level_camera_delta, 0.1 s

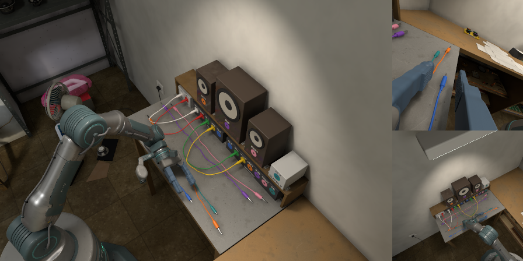R -94 1110 590, 47 37 -80, -83 -14 -55, 47. Base. Camera 1167, -2 78 62, 100 3 0

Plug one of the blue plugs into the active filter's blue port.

R502500500500500500472 B500500500
